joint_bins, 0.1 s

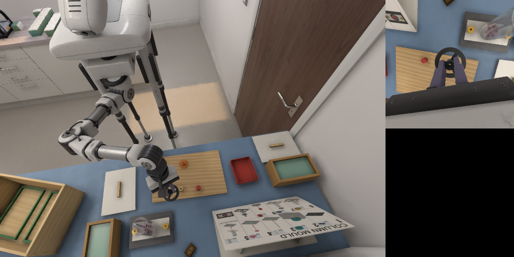R joints 28 101 -79 95 -91 88 48, 786 208 193, 28 10 -95, 35 -94 0, 18. Torso joints 663. Base. Camera 984 314 932, -55 3 -83, 15 99 -5

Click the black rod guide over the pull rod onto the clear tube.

130 132 130 118 131 131 125 1 128 128 128 128
